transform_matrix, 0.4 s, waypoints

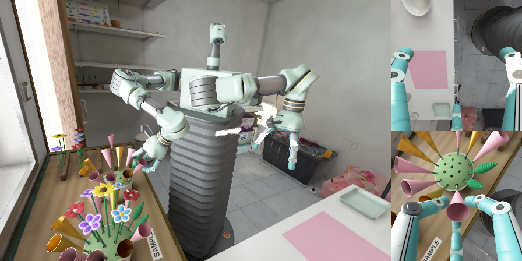R 448 -58 195, 14 -58 -81, -84 37 -40, 29, tips 0 -22 146, 20 12 146, -19 11 146. L 254 402 325, 0 0 -100, 0 -100 0, 142, tips 0 82 147, 71 -41 147, -71 -41 147. Base. Camera 885 423 591, -81 -46 -36, -52 85 8
right matrix: -0.531 -0.837 0.135 0.448 -0.729 0.369 -0.577 -0.058 0.433 -0.405 -0.806 0.195; gripper: 0.029; thumb: 0.000 -0.022 0.146; index: 0.020 0.012 0.146; middle: -0.019 0.011 0.146
left matrix: 1.000 0.000 -0.002 0.254 0.000 -1.000 -0.002 0.402 -0.002 0.002 -1.000 0.325; gripper: 0.142; thumb: 0.000 0.082 0.147; index: 0.071 -0.041 0.147; middle: -0.071 -0.041 0.147
base: 0.000 0.000 0.000

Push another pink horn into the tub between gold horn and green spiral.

right matrix: -0.531 -0.837 0.135 0.450 -0.729 0.369 -0.577 -0.063 0.433 -0.405 -0.805 0.190; gripper: 0.024; thumb: 0.000 -0.020 0.145; index: 0.018 0.011 0.146; middle: -0.016 0.009 0.146
left matrix: 1.000 0.000 -0.003 0.254 0.000 -1.000 0.000 0.402 -0.003 0.000 -1.000 0.324
